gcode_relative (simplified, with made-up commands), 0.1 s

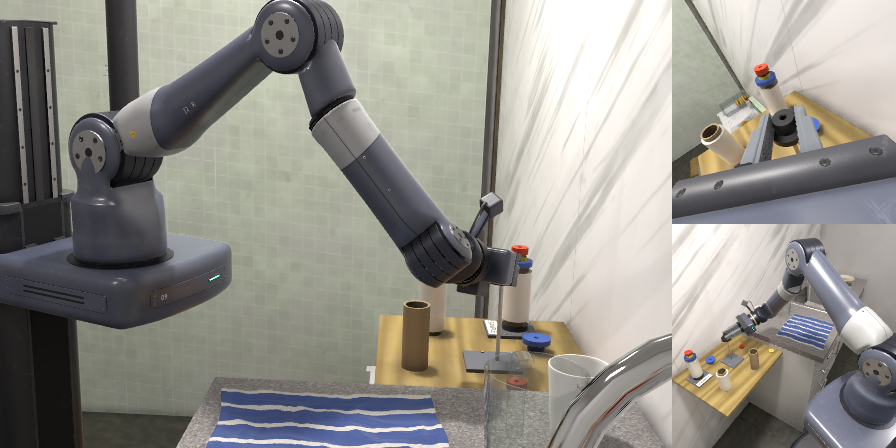R 612 217 154, 10 95 -30, 99 -11 0, 27. Base. Camera 942 -937 476, -46 86 -21, 88 47 1

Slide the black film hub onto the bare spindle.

G91 G1 X0.0 Y0.0 Z-2.4 A0.0 B0.0 C0.0 S17.6
